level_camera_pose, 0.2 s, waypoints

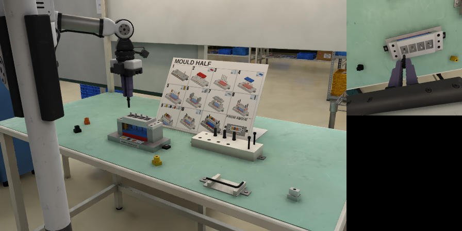R -168 275 1144, 1 100 1, 81 0 -58, 9. Base. Camera 452, -1 30 95, 100 2 0
R458569536501600501581500442009 B500500500

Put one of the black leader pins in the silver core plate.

R450574537500600500581500442000
